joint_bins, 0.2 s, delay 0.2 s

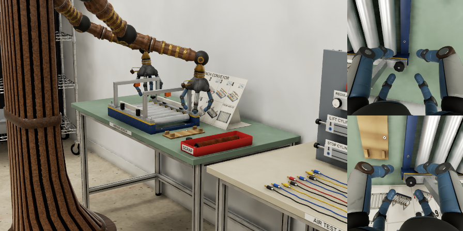R joints -39 58 96 71 -54 -81 -90, 737 -211 910, 0 15 -99, 63 77 11, 87, tips 0 -52 179, 53 0 179, 0 55 178, -53 0 179. L joints 45 63 -102 70 75 -66 -16, 737 285 908, -1 -15 -99, -72 69 -10, 87, tips 0 53 179, 53 0 179, 0 -54 179, -53 0 179. Torso joints 581. Base. Camera -933 -2466 1568, 54 80 -24, 83 -56 0

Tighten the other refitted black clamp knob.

130 126 125 121 129 130 123 97 128 131 128 126 128 128 128 126 128 130 128 128 123 127 128 122 129 130 136 94 128 125 128 126 128 128 128 130 128 130 128 128 128 128 128 128
